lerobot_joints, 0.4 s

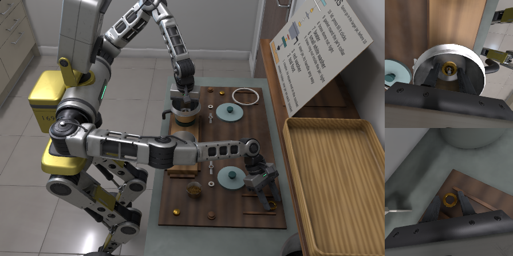R joints 90 13 -113 36 -112 66 -98, 704 -283 883, 43 -48 -76, -74 -67 0, 43. L joints 133 20 -134 110 -55 58 147, 396 98 941, 0 0 -100, -100 10 0, 42. Torso joints 357. Base. Camera 453 -953 1880, -2 71 -70, 100 3 1
{"right_j1.pos": 90.0, "right_j2.pos": 12.5, "right_j3.pos": -112.9, "right_j4.pos": 36.0, "right_j5.pos": -112.3, "right_j6.pos": 66.5, "right_j7.pos": -97.6, "right_grip.pos": 39, "left_j1.pos": 133.1, "left_j2.pos": 20.1, "left_j3.pos": -134.3, "left_j4.pos": 109.7, "left_j5.pos": -54.7, "left_j6.pos": 57.6, "left_j7.pos": 147.1, "left_grip.pos": 38, "t1.pos": 356.9, "forward.pos": 0.0, "left.pos": 0.0, "turn_left.pos": 0.0}

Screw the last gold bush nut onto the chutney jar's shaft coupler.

{"right_j1.pos": 89.1, "right_j2.pos": 12.1, "right_j3.pos": -113.0, "right_j4.pos": 35.2, "right_j5.pos": -112.5, "right_j6.pos": 65.8, "right_j7.pos": -97.4, "right_grip.pos": 39, "left_j1.pos": 133.0, "left_j2.pos": 20.0, "left_j3.pos": -134.2, "left_j4.pos": 109.6, "left_j5.pos": -54.7, "left_j6.pos": 57.6, "left_j7.pos": 147.1, "left_grip.pos": 38, "t1.pos": 356.9, "forward.pos": -0.1, "left.pos": 0.0, "turn_left.pos": 0.0}
